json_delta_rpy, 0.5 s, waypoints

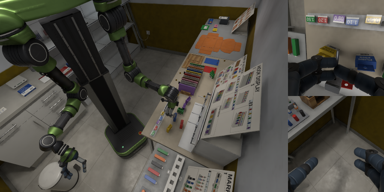R 430 -399 195, 60 -22 -77, -34 -94 1, 64, tips 0 -41 145, 12 40 146, -12 40 146. L 488 286 136, 14 -30 -94, -35 88 -33, 0, tips 0 5 127, 12 -7 130, -12 -7 130. Base. Camera 829 -101 996, -55 32 -77, 61 78 -12

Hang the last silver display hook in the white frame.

{"right": {"position": {"x": 0.2, "y": 0.0, "z": -0.1}, "thumb": {"thumb_x": 0.0, "thumb_y": -0.3, "thumb_z": 0.0}, "index": {"index_x": 0.0, "index_y": 0.3, "index_z": 0.0}, "middle": {"middle_x": 0.0, "middle_y": 0.4, "middle_z": 0.0}}, "left": {"position": {"x": 140.6, "y": -40.4, "z": 40.6}, "rotation": {"roll": -0.3, "pitch": 0.3, "yaw": 0.0}, "thumb": {"thumb_x": 0.0, "thumb_y": -12.0, "thumb_z": -8.0}, "index": {"index_x": 0.0, "index_y": 12.0, "index_z": -9.0}, "middle": {"middle_x": 0.0, "middle_y": 13.0, "middle_z": -10.0}}}
